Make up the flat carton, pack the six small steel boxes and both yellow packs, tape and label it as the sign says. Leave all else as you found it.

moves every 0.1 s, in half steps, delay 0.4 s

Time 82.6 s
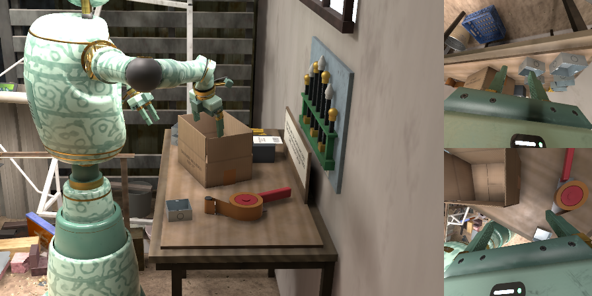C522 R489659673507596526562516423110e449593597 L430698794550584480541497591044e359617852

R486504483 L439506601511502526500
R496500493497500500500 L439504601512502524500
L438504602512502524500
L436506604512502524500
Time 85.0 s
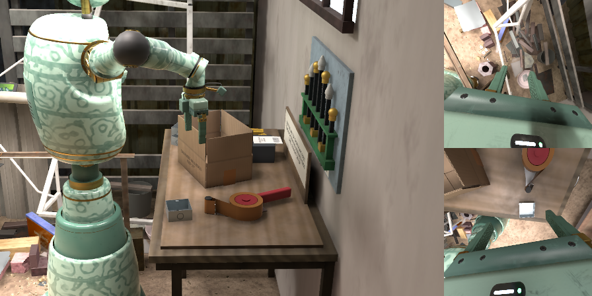C522 R480659654501600500540500408110e443578598 L364701902467593519550500587044e341609850

B497489474
B496485462
B495480451
B493476441
B492473434
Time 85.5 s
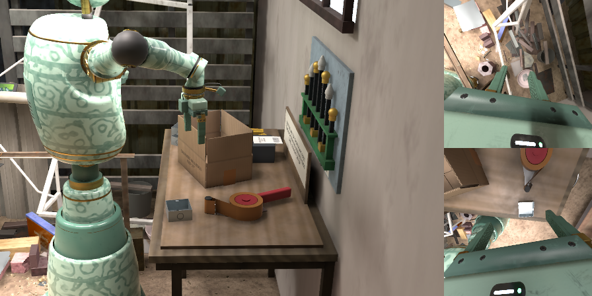C522 R478659651501600500537500407110e439578593 L370702901467593519552500586044e346609849

B491471429
B491469425
B491469423
B491469424
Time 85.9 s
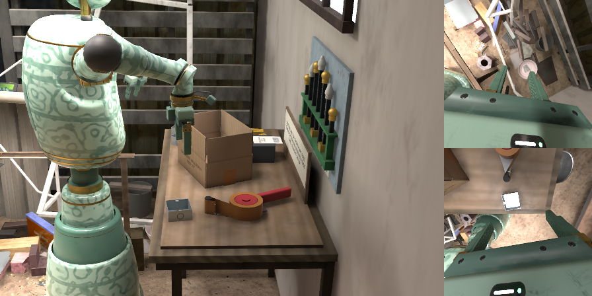C522 R468659626500600500522500402110e418578574 L400702890471593524565500576044e371609842

B491470427
B492472432
B493475438
B494478447
